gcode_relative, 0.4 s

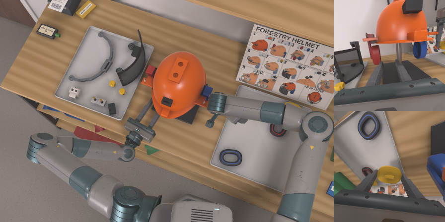R 585 -10 127, 27 -31 -91, 55 83 -11, 85. L 536 329 91, 98 -22 -4, -21 -98 5, 44. Base. Camera 47 28 1657, 28 15 -95, 32 -95 -6

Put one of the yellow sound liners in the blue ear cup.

T1 G91 G1 X-1.5 Y0.4 Z0.3 A0.1 B-0.5 C-0.3 S79.0
T2 G91 G1 X-19.6 Y-106.7 Z11.9 A-1.8 B-3.2 C-12.6 S43.7
M100 (base) 0.0 -0.2 0.0
